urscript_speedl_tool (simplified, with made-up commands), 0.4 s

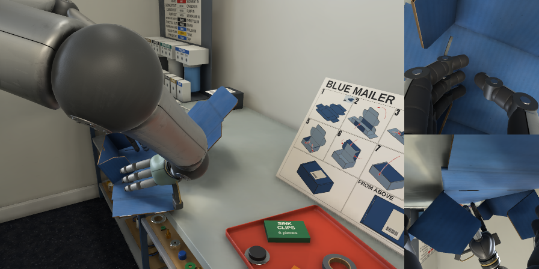R -114 420 753, -38 53 76, -89 0 -45, 126, tips 0 -90 136, 23 86 139, 0 86 139, -23 86 139. L -182 426 934, 32 93 17, 46 1 -89, 11, tips 0 13 143, 23 -13 145, 0 -16 146, -23 -14 146. Base. Camera 1265, 0 39 92, 100 0 0

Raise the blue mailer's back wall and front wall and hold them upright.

right: speedl(in_tool([0.000, 0.017, 0.028, 0.12, 0.11, 0.04]), a=5)
right: rq_move(0)
right: set_thumb([0.000, -0.011, -0.008])
right: set_index([0.000, 0.010, -0.008])
right: set_middle([0.000, 0.011, -0.008])
right: set_ring([0.000, 0.009, -0.008])
left: speedl(in_tool([-0.035, 0.027, 0.038, 0.00, -0.24, 0.01]), a=5)
left: rq_move(209)
left: set_thumb([0.000, 0.000, 0.000])
left: set_index([0.000, 0.000, 0.000])
left: set_middle([0.000, 0.000, 0.000])
left: set_ring([0.000, 0.000, 0.000])
set_base([0.000, 0.000, 0.000])
